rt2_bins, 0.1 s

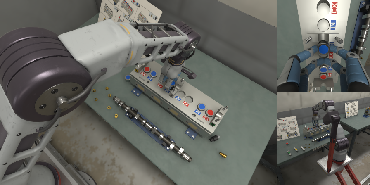R 899 -123 1032, 0 0 -100, -100 -3 0, 28, tips 19 -22 147, 18 22 146, -18 6 141, -18 -6 141. Base. Camera 558 -249 1639, 32 28 -91, 65 -76 -1

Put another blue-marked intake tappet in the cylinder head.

0 128 128 126 128 128 128 228 128 128 128 128 128 128 128 128 128 128 128 128 128 128 128
